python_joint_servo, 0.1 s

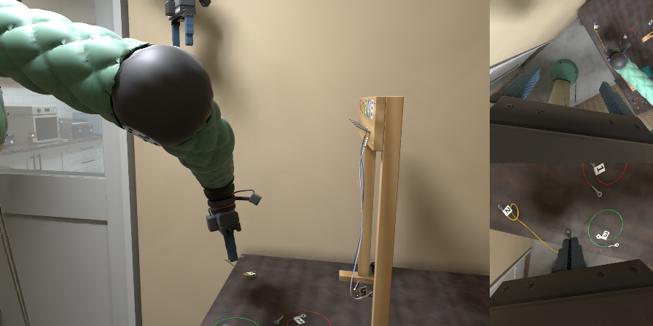R joints 66 54 -99 112 53 -73 -102, 664 -283 136, 15 -12 -98, -20 -98 9, 3. L joints 151 16 -137 112 143 -59 55, 641 11 686, 0 0 -100, 0 -100 0, 110. Torso joints 930. Camera 275 -1116 522, 45 88 -16, 89 -45 0
right.servo_j([1.150, 0.934, -1.725, 1.947, 0.928, -1.268, -1.774])
right.gripper.move(0.003)
left.servo_j([2.628, 0.279, -2.398, 1.962, 2.504, -1.037, 0.961])
left.gripper.move(0.110)
torso.move(0.930)

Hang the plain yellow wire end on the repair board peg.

right.servo_j([1.204, 0.939, -1.709, 1.997, 0.869, -1.369, -1.679])
right.gripper.move(0.000)
left.servo_j([2.627, 0.278, -2.399, 1.962, 2.504, -1.037, 0.961])
